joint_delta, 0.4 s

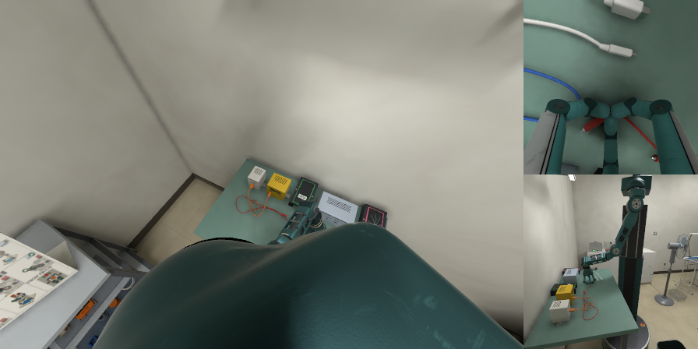R joints 74 15 61 -37 -80 -94, 119 -347 -2, 1 15 -99, 91 41 7, 4, tips 0 -11 135, 8 5 135, -9 5 135. Torso joints 834. Base. Head -38 57. Camera 85 -43 896, 43 -33 -84, -61 -79 0

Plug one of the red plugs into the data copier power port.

R500498510501494494496t500503499i497498498m503499498 B500500500
